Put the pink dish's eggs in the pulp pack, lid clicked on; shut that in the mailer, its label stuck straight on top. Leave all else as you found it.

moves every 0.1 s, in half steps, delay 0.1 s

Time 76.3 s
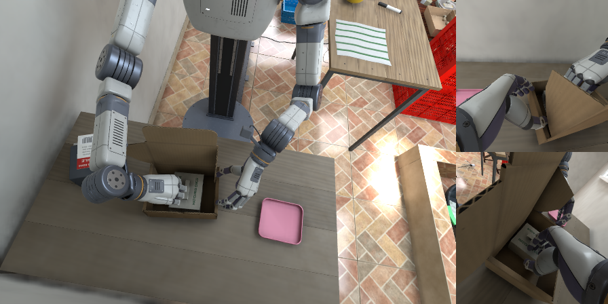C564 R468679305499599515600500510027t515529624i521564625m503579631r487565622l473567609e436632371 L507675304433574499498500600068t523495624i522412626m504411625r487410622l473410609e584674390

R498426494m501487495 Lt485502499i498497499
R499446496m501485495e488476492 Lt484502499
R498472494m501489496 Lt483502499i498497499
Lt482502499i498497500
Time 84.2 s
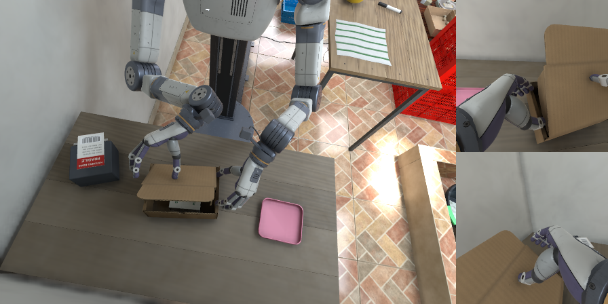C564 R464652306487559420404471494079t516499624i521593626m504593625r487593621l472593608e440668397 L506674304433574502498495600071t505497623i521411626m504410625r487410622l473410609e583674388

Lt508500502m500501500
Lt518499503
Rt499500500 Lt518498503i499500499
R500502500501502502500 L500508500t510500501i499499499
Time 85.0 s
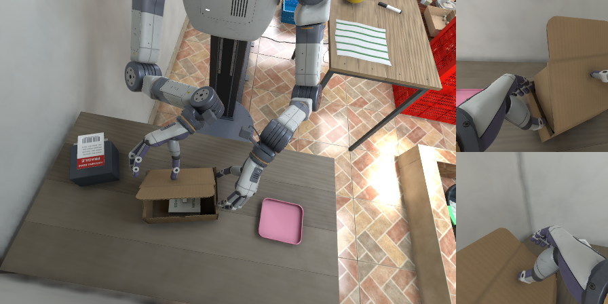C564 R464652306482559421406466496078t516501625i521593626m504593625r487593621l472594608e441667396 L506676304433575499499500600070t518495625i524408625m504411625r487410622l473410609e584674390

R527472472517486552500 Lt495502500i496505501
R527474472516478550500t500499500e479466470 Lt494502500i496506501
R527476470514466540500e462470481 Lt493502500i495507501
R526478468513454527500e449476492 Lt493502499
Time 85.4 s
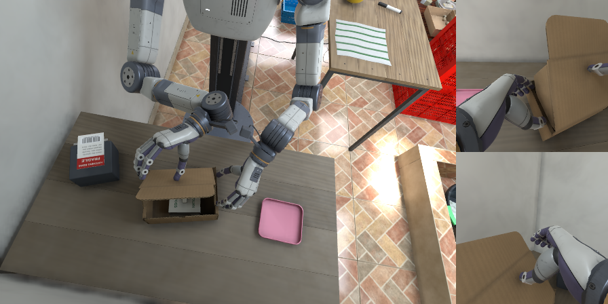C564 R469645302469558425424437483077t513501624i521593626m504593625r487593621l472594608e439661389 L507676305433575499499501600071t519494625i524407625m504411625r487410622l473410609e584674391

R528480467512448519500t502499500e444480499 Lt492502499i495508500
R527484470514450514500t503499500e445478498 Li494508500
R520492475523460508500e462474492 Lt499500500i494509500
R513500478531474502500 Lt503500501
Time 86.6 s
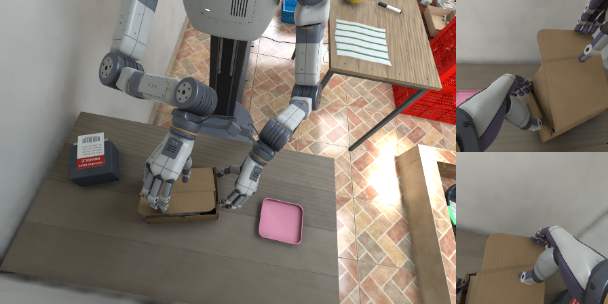C564 R477644292494594466455467417079t516500624i521595625m504593625r487593621l472594608e433643377 L506676304433575496499504600072t514496625i522408625m504411625r487410622l473410609e584675391

R499514481542502498500 L499528503t502499499i493516500
R500518483543502500500i500498501
R498522484543500500500 Lt503499500i493517500
R498522486543500500500e535444475 Lt503499500i493518500
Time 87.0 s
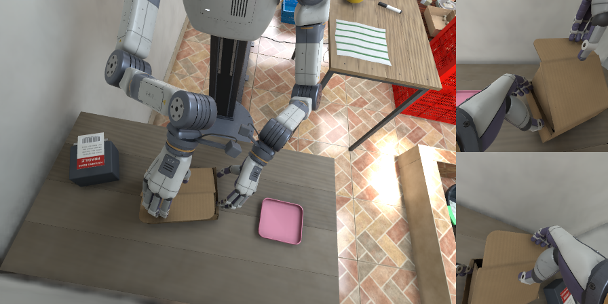C564 R477647290495600497454495411079t516500624i521594625m504593625r487593621l472594608e442635371 L506676304433575496499504600072t514496624i522408625m504411625r487410622l473410609e584675391

R499524487542500498500e533434474 Lt504499501
R499522492536498494500i500496500e518440480 Li493518500
R499522503520494481500i500496501e481480497 Lt504498501i493518500
R499522509503488471500i501496501e456526514 Li493519500
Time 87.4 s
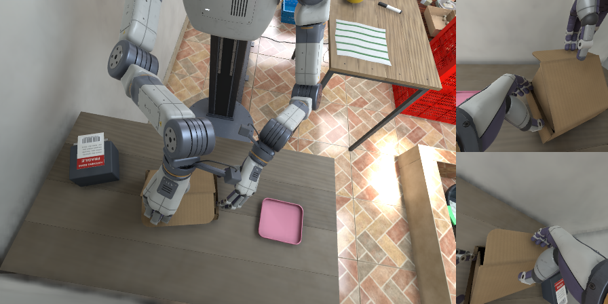C564 R477650289497597526455521413079t516500624i520594625m504593625r487593621l472594608e448622366 L506676304433574496499504600072t514497624i521409625m504411625r487410622l473410609e584675391

R502524514494478470500i501500500 Lt505498501
R507522517493470477500i500502500 Lt505498500
R510518513493472483500m501497501 Li494520499
R508514510496478489500
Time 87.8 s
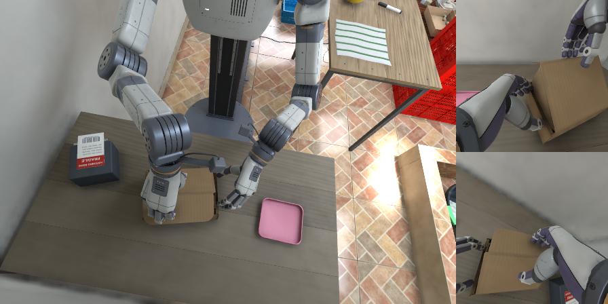C564 R478653292510596525473527408079t516500624i521592626m503596625r487594621l472594608e439629369 L506676304433575496499504600072t513496625i521409626m504411625r487410622l473410609e584675391

R504510505498488494500m501496501 Lt506497500
Li494520499
Rm501495501 Li494521499
hold
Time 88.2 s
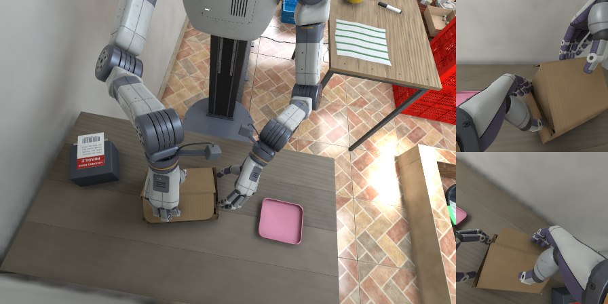C564 R479655294512596524484525405079t516500624i521593626m504596625r487594621l472594608e436632371 L506676304433574496499505600072t514497624i521409626m504411625r487410622l473410609e584675391

R501506497497498499500m501495500 Lt507496501i494521498
R499510503492494501500m500494500
R496516506486488502500 Li495522498
R491522510477484503500
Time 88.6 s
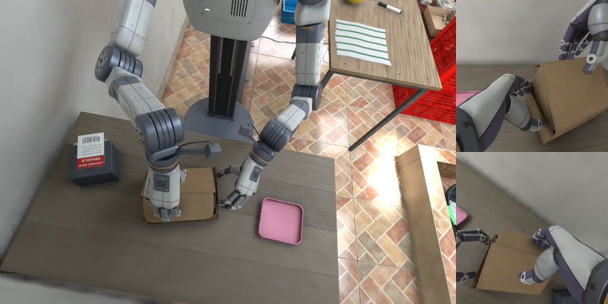C564 R479655294511597521486523404078t516500624i521593626m505594625r487594621l472594608e435634372 L506676304433574496499505600071t515497624i521411625m504411625r487410622l473410609e584675391

R489526511473480502500 Lt506495500
R490530513473476502500
R492530512477474501500
R494532513480472499500m499498500
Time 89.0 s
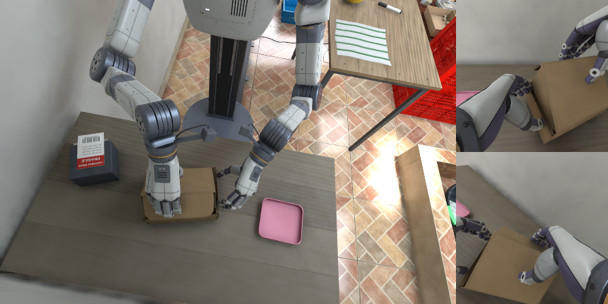C564 R478659296508600504500504400077t516500624i521593626m505592625r487594621l472594608e426642379 L506676304433574496499505600071t515496624i521410625m504411625r487410622l473410609e584675391

R496532512487472499500m500499500
R496532510494474500500 Lt507495501
R498530505500478500500
R500528500507484501500
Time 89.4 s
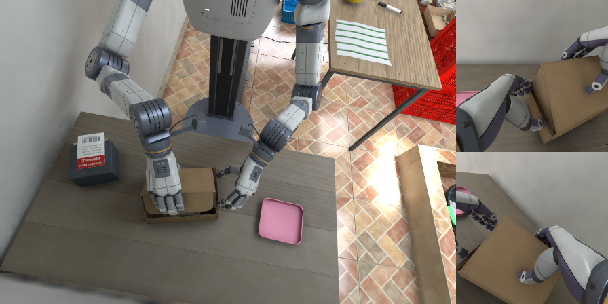C564 R477664298508600495519494402079t516500624i521594626m504593625r487594621l472594608e420647385 L506676304433574496499505600071t515496624i521411625m504411625r487410622l473410609e584675391

R499530496512490502500t499502501i500498500
R498534490512496504500
R499536487510498504500t497504501m500499500 Lt505496500
R499534487508498503500t497507501i501497500
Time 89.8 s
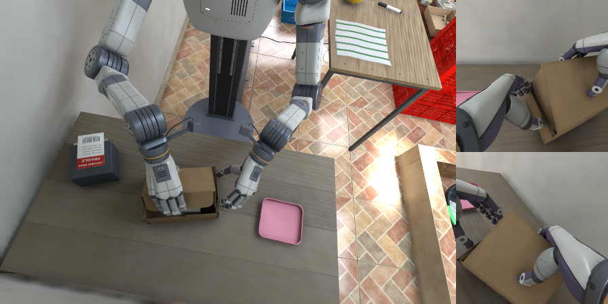C564 R477667298507600502527500404084t517495624i521595625m504592625r487594621l472594608e421646384 L506676304433574496499504600069t516495625i521412625m504411625r487410622l473410609e584674391

R497534488t496510502 Li494519499
Rt496513502
Rt495515502m500501500
R495530493t495518502 Lt505497500i495520499
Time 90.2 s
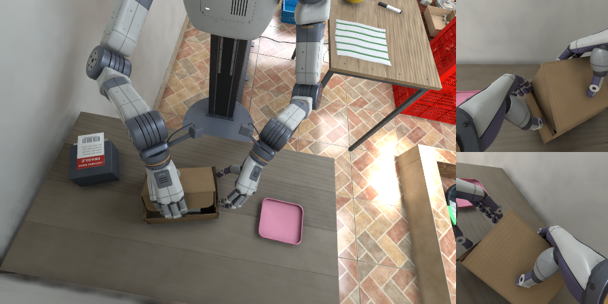C564 R477668297505600508528506404087t517491623i521593625m504592625r487594621l472594608e423644381 L506676305433575496499504600069t516494625i521411625m504411625r487410622l473410609e584674391

Rt495520502 Lt505498500
R495528493t495521501m500501500 L498528501
R496524495t494523501 L498524501509498496500t504498500
R498518494t494524501i500497501 L500518500506500498500t504499500
R498514494t494524501 L500510500504500499500
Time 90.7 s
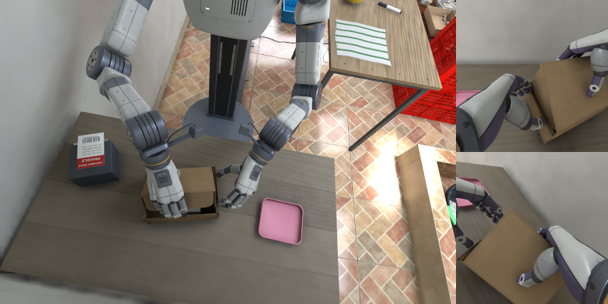C564 R477668298505600508528507404085t517494623i521594625m504593625r487594621l472594608e423644381 L506676305434575496499505600069t516494624i520410625m504411625r487410622l473410609e584675391

R498514494t495523501i499495501 L504504500502500499500t498501500
R498514494t498522500 L510500503t496502500
R499512496t500519500 L516494502i498510499m500498500
L520484501i501492501
